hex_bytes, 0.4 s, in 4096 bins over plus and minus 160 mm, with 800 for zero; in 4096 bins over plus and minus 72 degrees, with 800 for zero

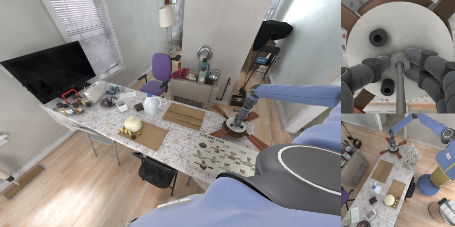R 602 830 672, 0 100 0, 44 0 90, 19, tips 0 -22 175, 15 19 177, -15 21 177. Base. Head -23 46. Camera 1699, 0 72 69, 100 1 0

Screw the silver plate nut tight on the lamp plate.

8038037CC80B802717DC780066A8CA80093388280094F883800800800800800
